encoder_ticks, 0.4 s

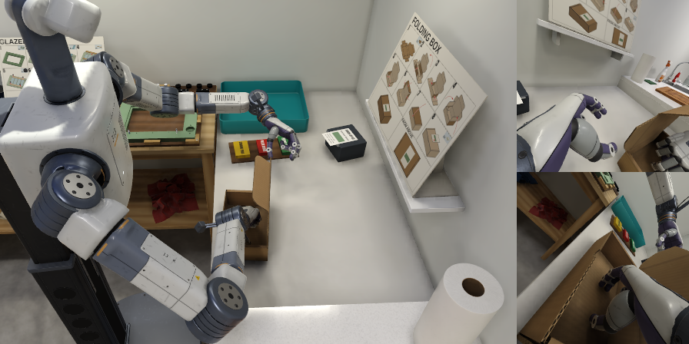R joints 52 27 -98 102 29 -37 10, 425 39 819, 27 -1 -96, 16 99 3, 52, tips 15 13 124, 24 80 125, 6 79 125, -10 40 66, -21 39 59. L joints 24 40 -20 71 112 -65 -20, 563 242 951, -22 -82 -54, -93 33 -12, 56, tips 15 -11 124, 23 -82 126, 6 -82 125, -10 -40 66, -22 -39 59. Torso joints 795. Base. Camera 328 -779 1854, 11 72 -68, 99 -15 1
2645,2360,935,3206,2374,1628,2161,52,15,13,124,24,80,125,6,79,125,-10,40,66,-21,39,59,2322,2504,1824,2852,3326,1314,1820,56,15,-11,124,23,-82,126,6,-82,125,-10,-40,66,-22,-39,59,795,0,0,2048

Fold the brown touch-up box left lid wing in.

2632,2359,934,3187,2366,1643,2163,50,23,15,125,25,82,126,6,79,125,-10,40,66,-21,40,59,2352,2446,1766,2840,3277,1373,1813,56,16,-12,124,23,-82,126,6,-82,125,-10,-40,66,-21,-39,59,795,0,0,2048
